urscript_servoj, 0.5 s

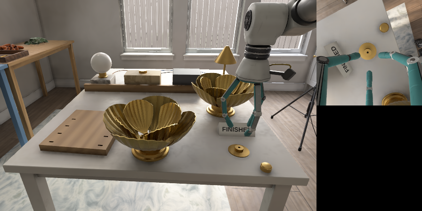R joints 55 88 -79 82 -88 67 53, 372 -596 92, -1 1 -100, -51 86 1, 50, tips 0 -31 200, 28 16 200, -27 16 200. Torso joints 462. Base. Camera -160 -340 418, 90 -1 -43, -2 -100 -1
servoj([0.9535, 1.5349, -1.3780, 1.4350, -1.5345, 1.1648, 0.9284])
rq_move(182)
set_thumb([0.000, -0.031, 0.200])
set_index([0.028, 0.016, 0.200])
set_middle([-0.027, 0.016, 0.200])
set_torso([0.462])
set_base([0.000, 0.000, 0.0000])

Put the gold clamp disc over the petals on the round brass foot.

servoj([0.9062, 1.4922, -1.4097, 1.3766, -1.5331, 1.0765, 0.9126])
rq_move(181)
set_base([0.000, 0.000, -0.0001])
